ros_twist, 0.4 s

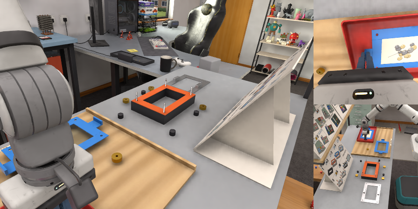R 658 -128 29, 0 0 -100, -9 -100 0, 4. Base. Camera 881 -238 369, -44 77 -47, 85 52 6

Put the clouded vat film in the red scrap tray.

twist: {linear: {x: 0.001, y: 0.000, z: 0.001}, angular: {x: 0.01, y: -0.02, z: 0.00}}
gripper: {position: 0.024}
cmd_vel: {linear: {x: 0.000, y: 0.000}, angular: {z: 0.000}}
